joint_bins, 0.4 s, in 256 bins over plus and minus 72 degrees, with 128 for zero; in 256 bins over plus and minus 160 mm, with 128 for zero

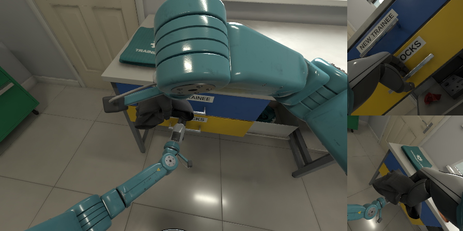R joints 101 9 -67 122 54 -115 84, 467 19 882, -1 0 -100, 98 19 -1, 8, tips 16 30 125, 21 53 125, 4 53 126. L joints 38 -2 -53 59 -89 -35 110, 632 -40 547, 69 -17 -70, -68 17 -71, 32, tips 15 -22 125, 21 -71 125, 4 -66 124. Torso joints 106. Base. Head 0 52. Camera 241 0 1147, 62 0 -79, 0 -100 0

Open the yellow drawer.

128 128 128 128 128 128 128 0 128 128 128 128 128 128 128 128 128 128 128 128 128 128 128 128 60 128 123 128 128 132 128 128 134 128 128 128 128 128 128 128
